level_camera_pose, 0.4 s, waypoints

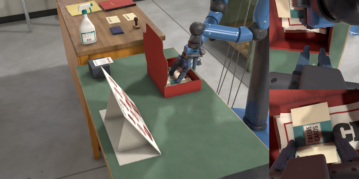R 173 1064 1717, -51 85 -16, -31 -1 95, 89. L 251 957 1631, -11 99 -3, 98 11 15, 24. Base. Camera 1094, -3 55 83, 100 6 0
R543766679449585484469499595089 L563739658489599497598511515024 B500500500

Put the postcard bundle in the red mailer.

R543766679449585484469499595094
